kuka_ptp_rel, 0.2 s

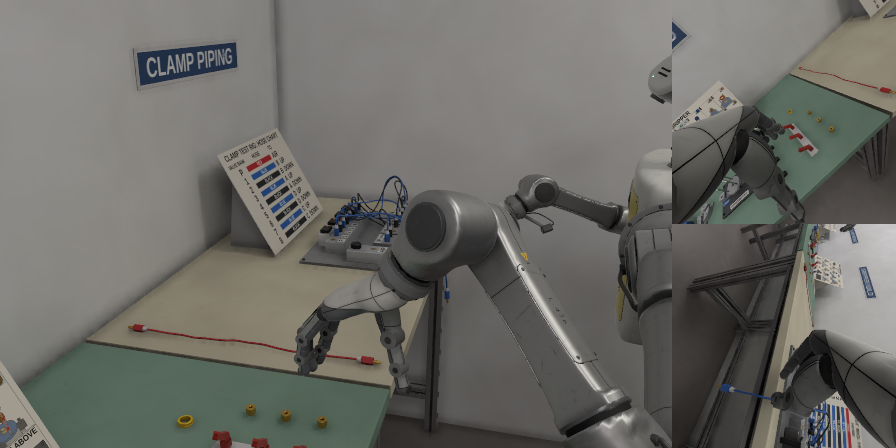R joints -6 58 11 125 -107 56 111, 498 -340 894, 68 -18 -71, 26 97 0, 13, tips 15 30 134, 16 71 136, 7 47 80, -11 43 71. L joints -12 70 48 135 81 -96 27, 403 528 1052, 0 0 -100, -100 0 0, 104, tips 9 10 133, 25 -112 135, 7 -113 135, -11 -113 131. Torso joints 650. Base. Camera 120 1146 1469, 43 -85 -32, -89 -45 -1

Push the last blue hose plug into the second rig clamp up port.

R: PTP_REL {A1 -2.10, A2 -1.87, A3 -2.58, A4 -3.23, A5 0.90, A6 -3.55, A7 -6.55}
R: GRIP(12.5)
